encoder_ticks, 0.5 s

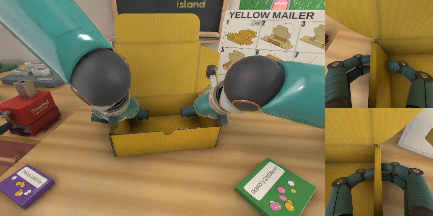R joints 49 37 -53 103 8 -70 150, 565 -105 22, 73 7 -68, 15 -99 6, 4, tips 0 -13 129, 12 9 130, -12 8 129. L joints 109 30 -128 103 38 -62 -140, 540 108 21, 66 14 -74, 8 -99 -12, 23, tips 0 24 129, 12 -17 129, -12 -14 128. Torso joints 460. Base. Head 0 32. Camera 196 0 268, 85 0 -53, 0 -100 0
2609,2465,1444,3222,2135,1253,3758,4,0,-13,129,12,9,130,-12,8,129,3286,2385,597,3219,2479,1344,453,23,0,24,129,12,-17,129,-12,-14,128,460,0,0,2048,2049,2412

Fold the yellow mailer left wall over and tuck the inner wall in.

2608,2467,1443,3218,2138,1254,3756,0,0,0,120,12,0,127,-12,-3,123,3289,2393,593,3225,2477,1344,453,0,0,9,123,12,-7,126,-12,-7,126,459,0,0,2048,2049,2412
